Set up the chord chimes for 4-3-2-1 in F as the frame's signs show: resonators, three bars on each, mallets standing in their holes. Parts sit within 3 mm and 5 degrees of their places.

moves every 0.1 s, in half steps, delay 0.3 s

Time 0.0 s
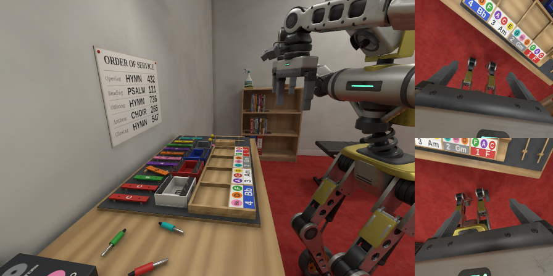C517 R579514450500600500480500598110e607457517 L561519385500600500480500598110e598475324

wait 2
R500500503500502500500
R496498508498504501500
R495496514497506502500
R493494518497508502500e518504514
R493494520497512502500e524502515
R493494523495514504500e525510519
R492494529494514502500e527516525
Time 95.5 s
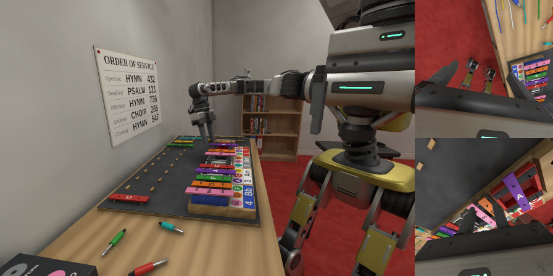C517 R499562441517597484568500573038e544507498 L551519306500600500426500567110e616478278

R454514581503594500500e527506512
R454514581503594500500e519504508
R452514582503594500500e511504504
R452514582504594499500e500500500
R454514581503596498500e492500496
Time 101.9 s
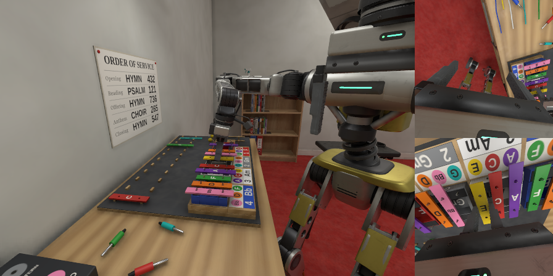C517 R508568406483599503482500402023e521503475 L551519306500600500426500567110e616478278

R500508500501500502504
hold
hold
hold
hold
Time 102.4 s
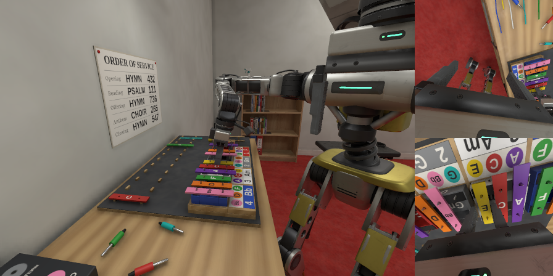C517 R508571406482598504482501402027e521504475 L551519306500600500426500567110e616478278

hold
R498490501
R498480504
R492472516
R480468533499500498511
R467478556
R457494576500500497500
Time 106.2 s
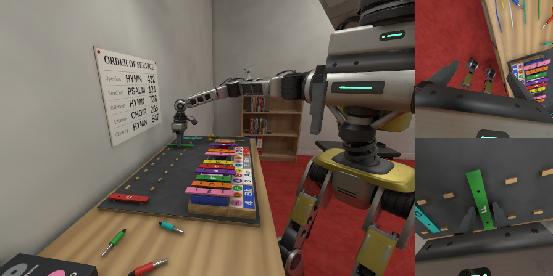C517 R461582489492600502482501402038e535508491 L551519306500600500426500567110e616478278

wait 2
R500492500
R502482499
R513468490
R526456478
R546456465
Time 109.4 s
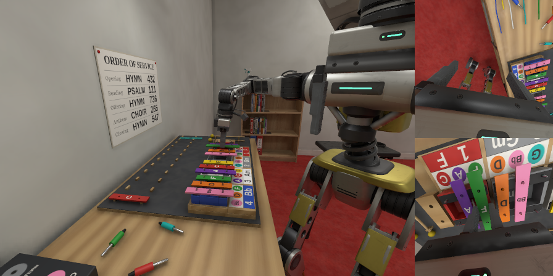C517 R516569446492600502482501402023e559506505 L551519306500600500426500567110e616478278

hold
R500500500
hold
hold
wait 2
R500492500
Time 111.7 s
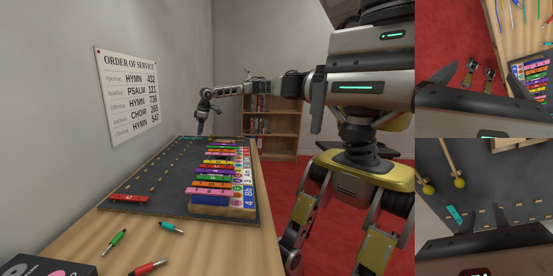C517 R487569499480598502485500401038e570508508 L551519306500600500426500567110e616478278

R452518582502500506500
R461526560502498506500
R474530538
R488518517
R495506504
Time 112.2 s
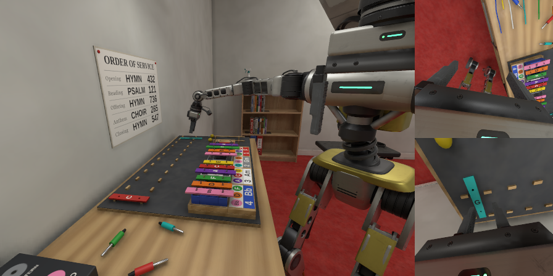C517 R474573524476597503486500401038e557508504 L551519306500600500426500567110e616478278

hold
hold
R502516499e502508499
R502532499
R499534498
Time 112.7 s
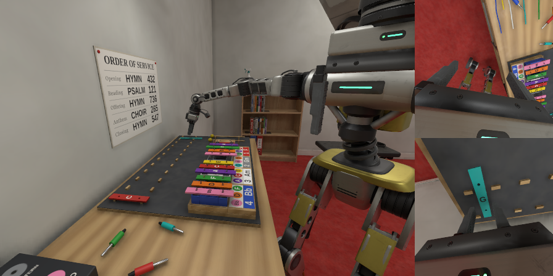C517 R471576527475597503487500401038e552508502 L551519306500600500426500567110e616478278

R499528498
R500516500
hold
hold
R500500500500502500462
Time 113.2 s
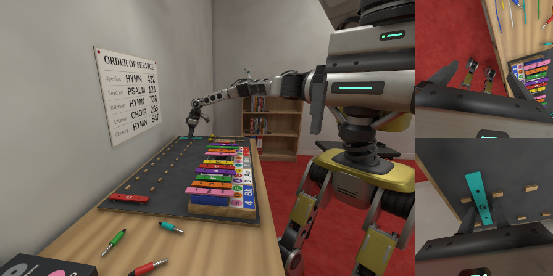C517 R471584527475597504487500401038e550509501 L551519306500600500426500567110e616478278

hold
hold
hold
hold
hold
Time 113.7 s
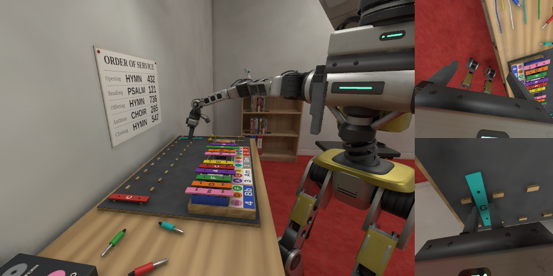C517 R471584527475597504486500401023e550509501 L551519306500600500426500567110e616478278

R500492500
R502482499500498500500
R504464492500492500500
R507448480500482500500
R517450454500462500500
R526462429500444500500e546506517
R533476414500430500500e542506516
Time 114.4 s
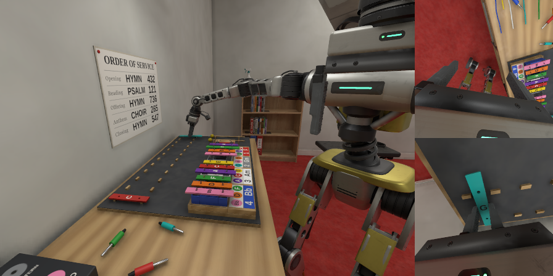C517 R472578525474597503490500400023e552509502 L551519306500600500426500567110e616478278

R535486405497424500500e536508510
R536492402497422500500
R534492400499420498500
R537492401499420498500
R537490401499420498500e500502500
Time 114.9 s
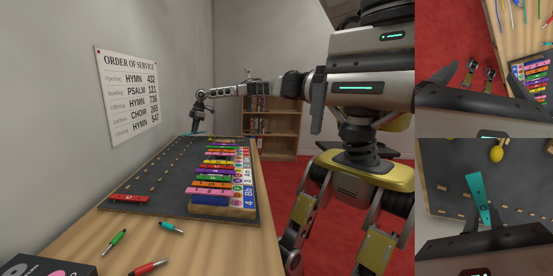C517 R479570507476597490541501409023e564510506 L551519306500600500426500567110e616478278

R537490401500422500500e493506498
R536490402498422501500
R536490402499422498500
R536490402499422498500
R536490402499420498500
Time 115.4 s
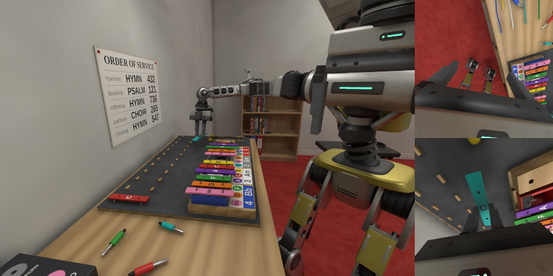C517 R489568480490597477593501462023e565510507 L551519306500600500426500567110e616478278

R537490404499420498500
R537490404500422500500
R535488405500424500500
R535488405500424500500
R535490405499424498500
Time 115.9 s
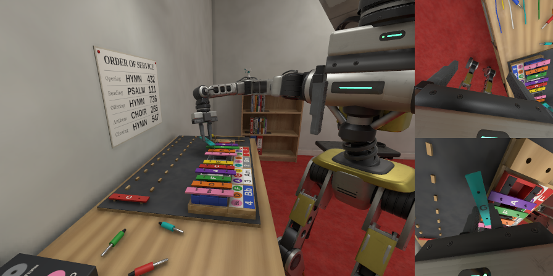C517 R500565450511597477590500544023e555508503 L551519306500600500426500567110e616478278

R535494408499426498500
R533500414500432500500
R524512436498450501500e448490452 Le500500500
R514522462498470501500
R505514484498486501500
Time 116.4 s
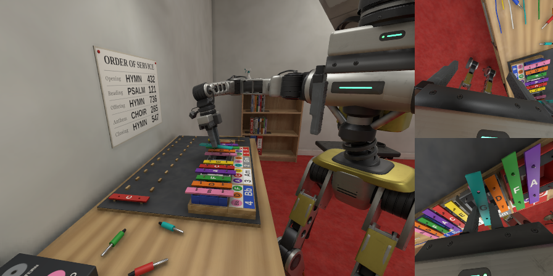C517 R508562426524597489544500590023e536506492 L551519306500600500426500567110e616478278

R502506496
hold
hold
R498508501
R497516500502500499500
R498518501
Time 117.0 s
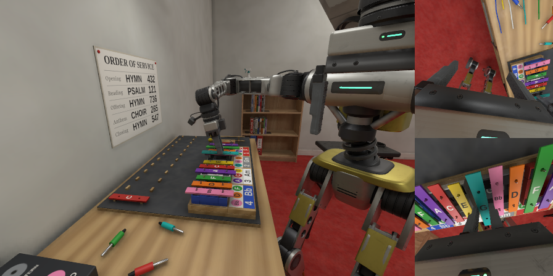C517 R512566416525597495518500598023e528505484 L551519306500600500426500567110e616478278

R500516500
R500514500
R500512500500500500510
R500508500500500500504
hold
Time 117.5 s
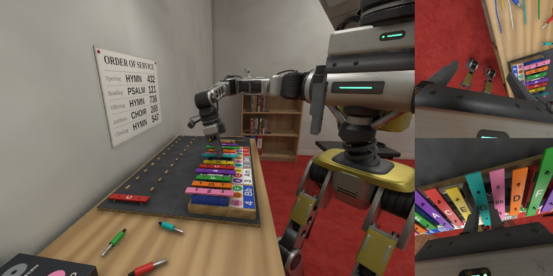C517 R512569417526597496518499598023e528506484 L551519306500600500426500567110e616478278

hold
hold
hold
hold
hold
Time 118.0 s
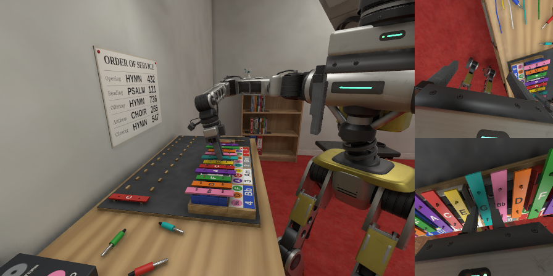C517 R512571416526597496518500598027e527506483 L551519306500600500426500567110e616478278

R500492500
R500480500
R500464500
R500450500
R500438500
R500432500
R500428500
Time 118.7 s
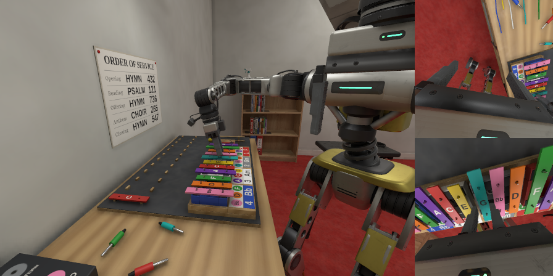C517 R512565416526597496518500598027e528505484 L551519306500600500426500567110e616478278

R498426501
R497426500
R497430500
R496458501
R493488500
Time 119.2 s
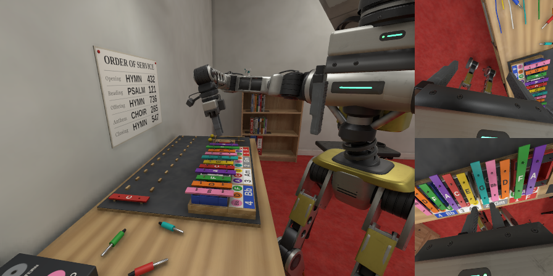C517 R511545417525597496518500598027e528502484 L551519306500600500426500567110e616478278

R493502500
hold
R500502500
hold
B500500499
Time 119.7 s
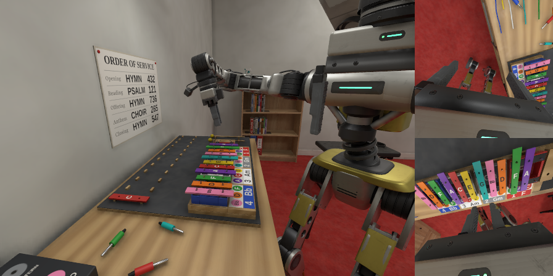C517 R510538417526597496518500598027e527500483 L551519306500600500426500567110e616478278

B500500489
B500500474
R500500503 B500500463
B500500465
L498500501 B500500479
hold
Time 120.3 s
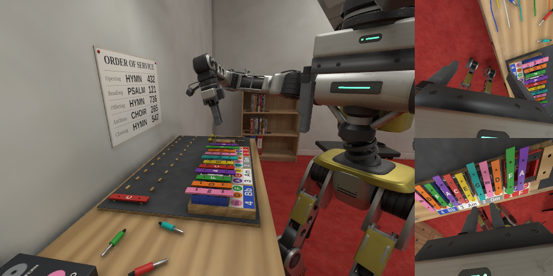C517 R511538423525597494523500597027e530500486 L547519310500600500430500571110e612478278

R500500497 L500500497
L502500499
hold
hold
hold
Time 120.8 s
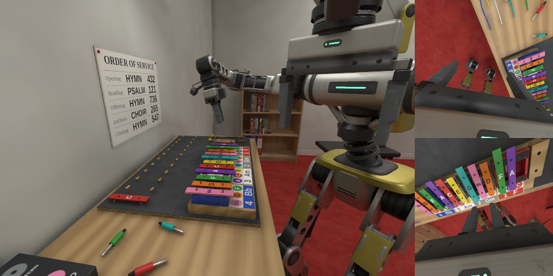C517 R513538428525597493528500596027e537500492 L542519314500600500434500575110e604478279

B500500502
B500500513
B500500528
R500500497 B500500537
L502500499 B500500534
B500500519
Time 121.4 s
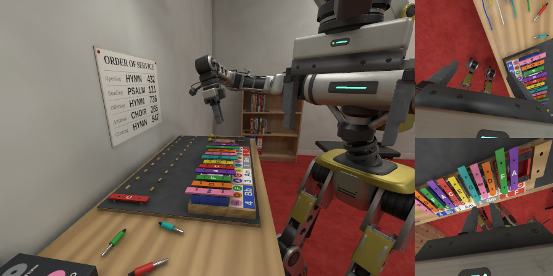C517 R512538427525597493527500596027e535500491 L544519313500600500432500574110e606478279

R500500503 L498500501
hold
hold
hold
R485506491499518498511
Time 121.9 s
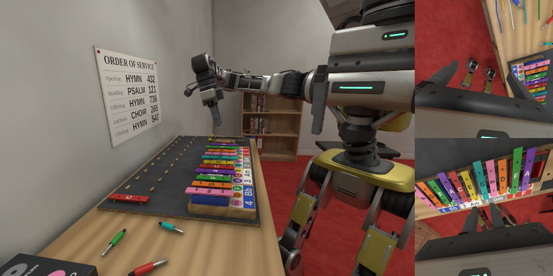C517 R510538417526597496518499598027e527500482 L552519306500600500426500567110e617478278

R469514479499540496500
R449524466499562496500
R436530456496580495500
R429534454494590495500
R425534452494594495500
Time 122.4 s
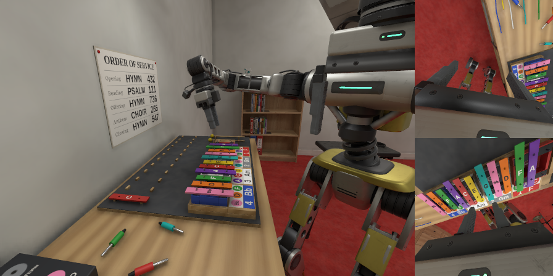C517 R505540414526596490538499593038e526501482 L551519306500600500426500567110e616478278

R424534450493594498500e489504486
R424534450493594498500e488498481
R427536450492594499500
R425534452491594502500
R425534452492594503500
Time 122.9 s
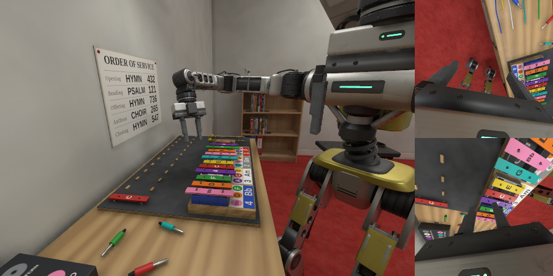C517 R487549402514594469592499540038e522502477 L551519306500600500426500567110e616478278

R425534449494594505500
R425534449492594506500
R425534449493596508500
R424534450493596508500e467500404
R425534449495594509500
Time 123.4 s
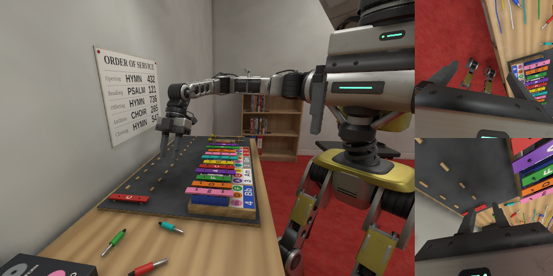C517 R467559389482592465589499454038e517503468 L551519306500600500426500567110e616478278

R429532454497588510500
R434532457499582508500
R448528465500568507500
R464524472501550504500
R481516485501528504500
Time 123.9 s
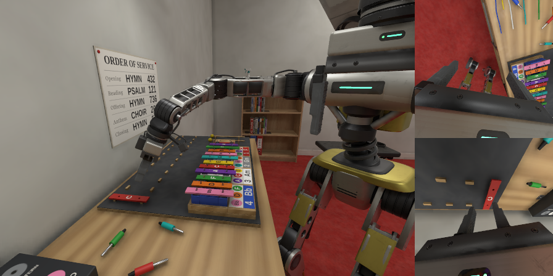C517 R447568376454588490521500402038e509505441 L551519306500600500426500567110e616478278

hold
hold
hold
hold
R499516498
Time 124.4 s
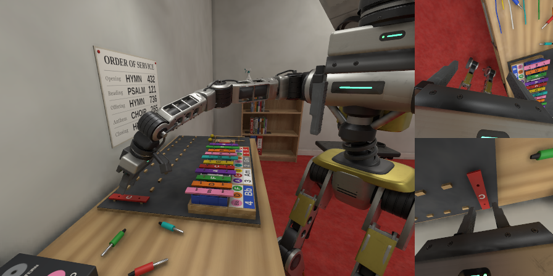C517 R438574370451587509482500402038e511511419 L551519306500600500426500567110e616478278

R499532498
R500536500
R500528500
R502516499
hold
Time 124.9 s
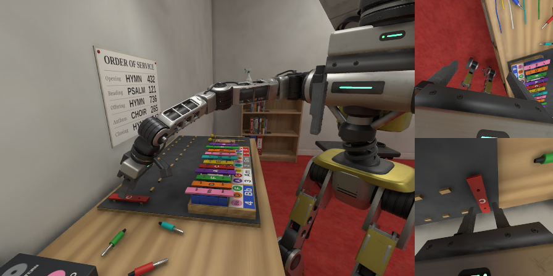C517 R438578370451587509482500402038e511513418 L551519306500600500426500567110e616478278

hold
R500500500500500500462
hold
R500500500
hold
hold
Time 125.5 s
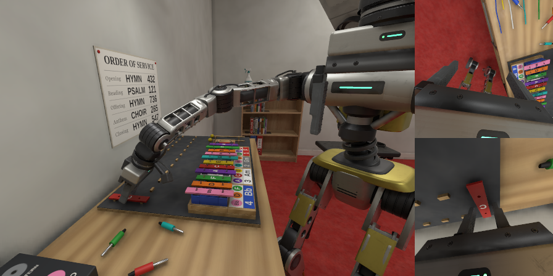C517 R438581370451586509482500402030e512515417 L551519306500600500426500567110e616478278

hold
R500492500
R504484502
R519470508500494500500
R539464518500488500500
R559464531500484500500
R575470536499480498500e494462598 Le500500500
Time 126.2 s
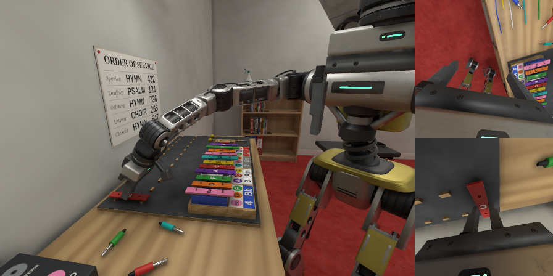C517 R439579370450586509483500401023e511514418 L551519306500600500426500567110e616478278

R585470538500478497500
R590470542502476499500
R591470543502476499500
R591472543502476499500
R592472541500476500500
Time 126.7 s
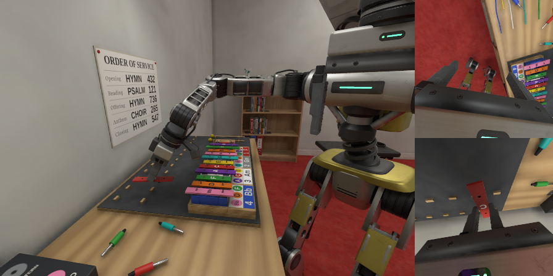C517 R455570377450586500498500400023e509504442 L551519306500600500426500567110e616478278

R592470541500474500500e531488580
R590470542500474497500e535490572
R587472541500476497500e538498569
R571482534502480499500
R551492524500486500500
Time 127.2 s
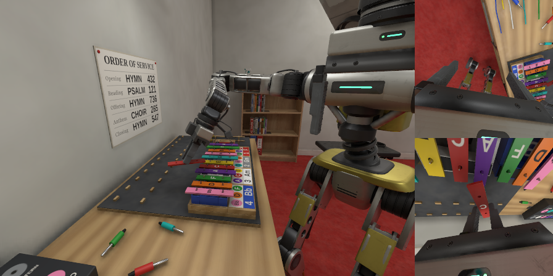C517 R483561390451586488524500403023e516501465 L551519306500600500426500567110e616478278

R530498512500492500500
hold
hold
hold
hold
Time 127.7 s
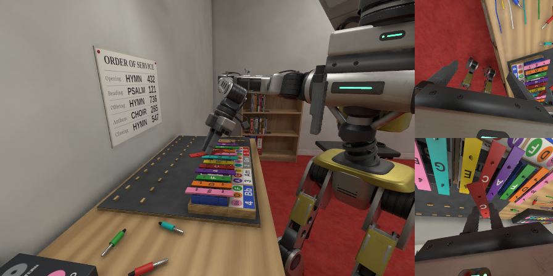C517 R498557397453586481537500407023e524501479 L551519306500600500426500567110e616478278

B500500494
B500500483
B500500469
R500500503 L498500501 B500500456
B500500445
R501500502 L500500503 B500500436
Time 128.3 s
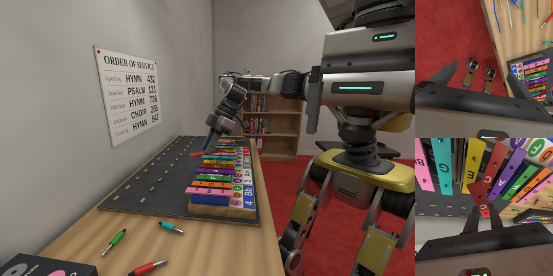C517 R498557399453586482535500406023e526501481 L549519308500600500428500569110e614478278

R501500502 L500500503 B500500430
B500500428
B500500428
R500500500 B500500431
B500500437
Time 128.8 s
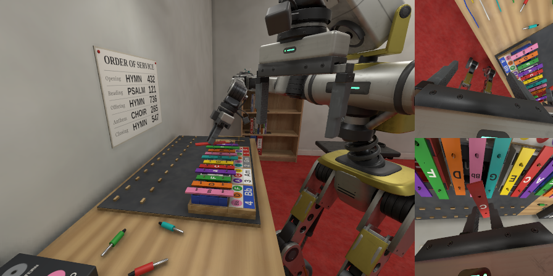C517 R502558427450586493514500401023e547501501 L532519326500600500444500583110e588478283

B500500446
B500500457
R499500498 B500500469
L500500497 B500500483
R498500497
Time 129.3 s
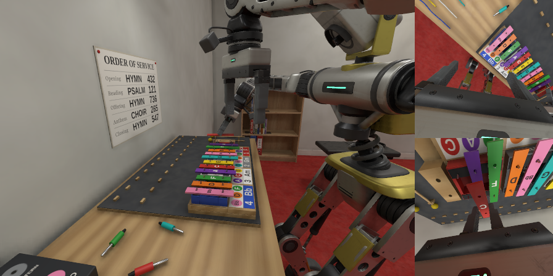C517 R514558457450586505489500401023e576502516 L518519351500600500467500594110e562478296

L500500497
hold
hold
hold
R501514502
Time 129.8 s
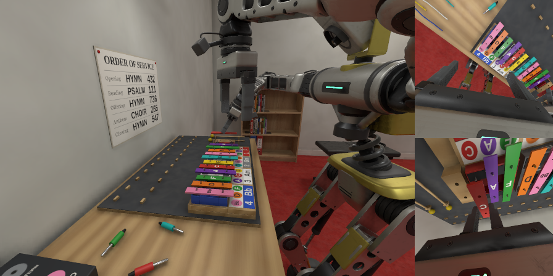C517 R517558463450586509483500401023e583501519 L516519357500600500472500596110e556478299

R502528503
R501532504
R502530503
R502520503
R501506502
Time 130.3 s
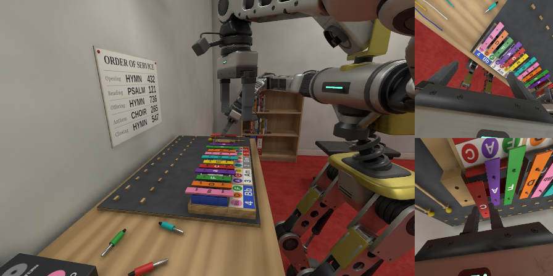C517 R518562463451586508483500401023e583502519 L516519358500600500473500596110e556478299

hold
hold
R500510500
R500522500
R501524502
R500520500500500500510
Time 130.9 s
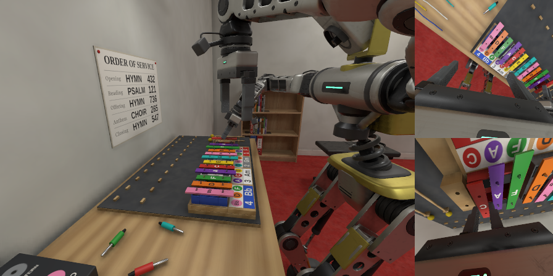C517 R518565464450586509483500401023e583504519 L516519357500600500472500596110e556478299

R500512500500502500504
hold
R502506499500500497500
hold
hold
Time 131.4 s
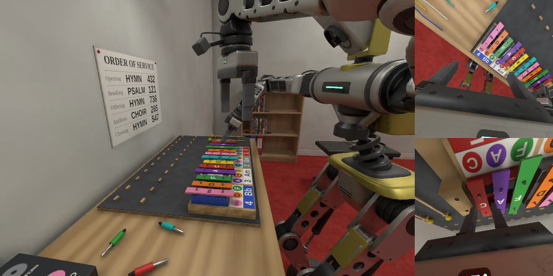C517 R518569464450586509483500402032e582505519 L516519358500600500473500596110e556478299

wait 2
R501498502 L497500492500498500500
R501488504 L497500482500494500500
R497476520499500488500 L496500468500490500500
R498472540496500475500 L495500454500488500500
R494490565494500459500 L494500439500482500500
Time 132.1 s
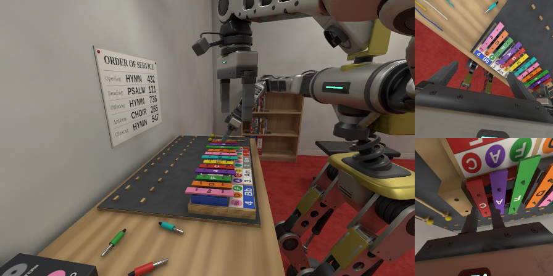C517 R518569464451587509482500402027e582505519 L516519357500600500472500596110e556478299

R493512586491500446500 L495500428500478500500
R492524592489500440500e473488488 L499500420500476500500
R494528590489500440500 L503500415500476500500
R493526586490500445500 L507500414500476500500
R494528580491500449500 L509500417499476498500e540508464
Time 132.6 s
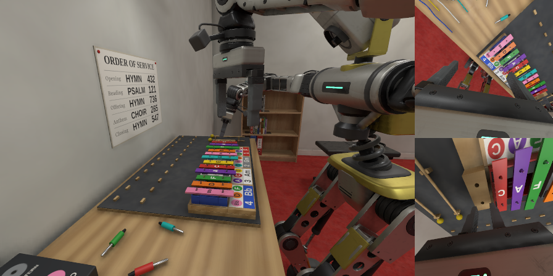C517 R517566475472596505482500402027e585503520 L514519345500600500460500592110e562481291

R493526566494500459500 L511500423499476498500
R497524548496500472500 L514500426498478501500
R499514528499500486500 L516500435498482501500
L517500447500484500500
L512500463500488500500
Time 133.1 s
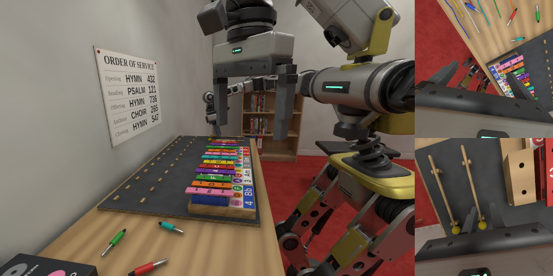C517 R515573499524597495482499402027e570503512 L516519322500600500440500580110e573484280

R500502500 L507500477500492500500
L503500488
hold
L500500500
hold
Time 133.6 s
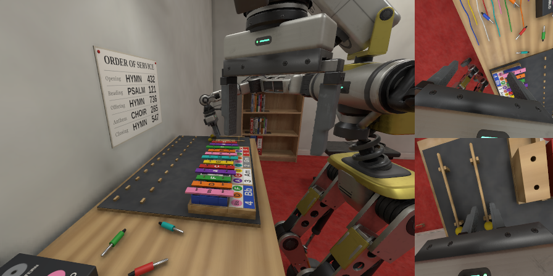C517 R515575503534594494482500402027e566505510 L519519307500600500429499570110e580487275

hold
R500514500499500498500
R500532500
R500536500
R499528498
R499516498
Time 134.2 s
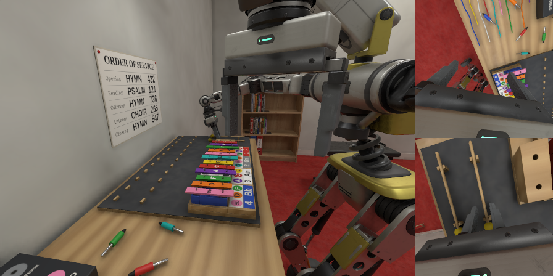C517 R515578503534594493482500402027e566505509 L520519306500600500428500569110e580487274

hold
hold
R501500502500500500473
hold
hold
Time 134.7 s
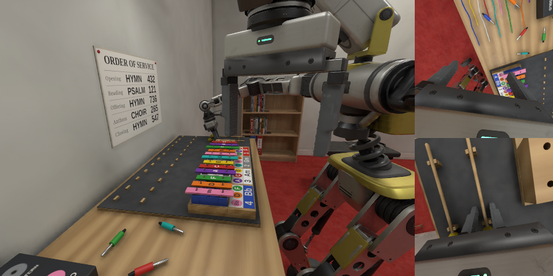C517 R515583503534594493482500402027e564508508 L519519306500600500428500569110e580487274

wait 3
R500492500
R500480500
R500462500501498502500
R499446496501496504500
R500432493503494510500
